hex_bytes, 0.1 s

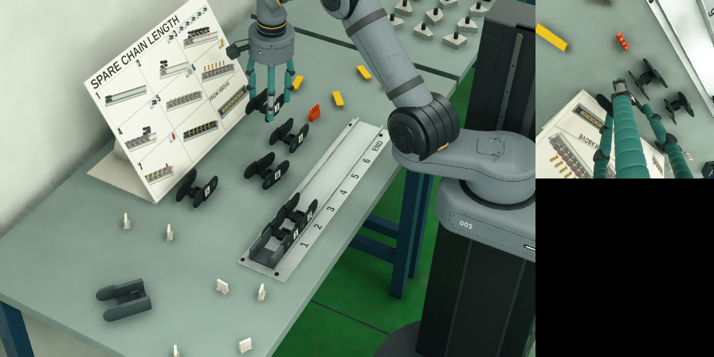R 2 1196 1589, -2 100 1, 87 2 -49, 75. Base. Camera 1272, 0 67 74, 100 0 0

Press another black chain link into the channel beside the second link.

7428DA7BA8058007F37BF800800800
